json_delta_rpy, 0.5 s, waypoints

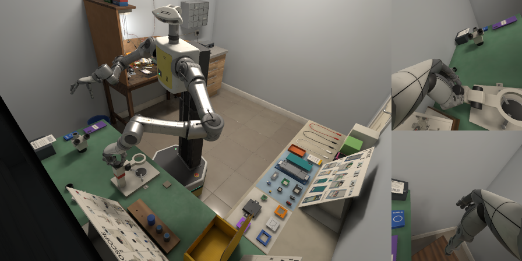R 603 -277 205, 35 -3 -94, 85 -42 33, 104, tips 9 -10 133, 25 112 135, 6 113 135, -11 113 131. L 577 423 186, -1 1 -100, -80 60 1, 24, tips 15 -30 133, 25 -69 134, 6 -71 135, -10 -44 64. Base. Camera 673 1176 956, -45 -64 -62, -84 54 7

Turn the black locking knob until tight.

{"right": {"position": {"x": 0.5, "y": -0.2, "z": -0.6}, "thumb": {"thumb_x": 0.0, "thumb_y": 0.1, "thumb_z": 0.0}, "index": {"index_x": 0.0, "index_y": -0.1, "index_z": 0.0}, "middle": {"middle_x": 0.1, "middle_y": -0.1, "middle_z": 0.0}, "ring": {"ring_x": -0.1, "ring_y": -0.1, "ring_z": 0.0}}, "left": {"position": {"x": 1.2, "y": -0.5, "z": 0.6}, "rotation": {"roll": -0.6, "pitch": -1.0, "yaw": -41.9}, "thumb": {"thumb_x": -0.1, "thumb_y": 0.7, "thumb_z": -0.9}, "index": {"index_x": 0.1, "index_y": -0.8, "index_z": 0.0}, "middle": {"middle_x": -0.4, "middle_y": -0.8, "middle_z": 0.1}, "ring": {"ring_x": 0.0, "ring_y": 0.3, "ring_z": 0.3}}}
